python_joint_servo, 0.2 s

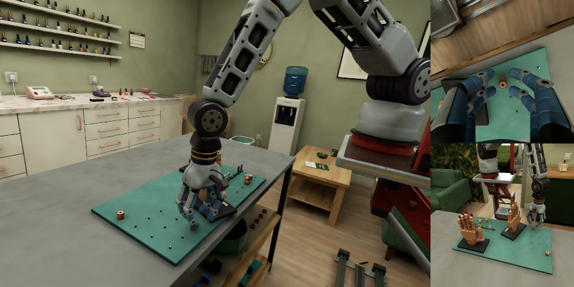R joints -51 56 98 0 26 -19, 543 444 65, 0 -1 -100, 34 94 -1, 24, tips 18 -20 147, 18 20 146, -18 20 147, -18 -20 147. Torso joints 557. Camera 269 859 412, 49 -82 -30, -84 -53 9
arm.servo_j([-0.895, 0.984, 1.718, -0.004, 0.449, -0.323])
arm.gripper.move(0.024)
arm.move_thumb(0.018, -0.020, 0.147)
arm.move_index(0.018, 0.020, 0.146)
arm.move_middle(-0.018, 0.020, 0.147)
arm.move_ring(-0.018, -0.020, 0.147)
torso.move(0.557)

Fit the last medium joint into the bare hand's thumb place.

arm.servo_j([-0.892, 1.023, 1.705, 0.015, 0.419, -0.344])
arm.gripper.move(0.022)
arm.move_thumb(0.018, -0.018, 0.147)
arm.move_index(0.018, 0.019, 0.146)
arm.move_middle(-0.018, 0.018, 0.147)
arm.move_ring(-0.018, -0.018, 0.147)
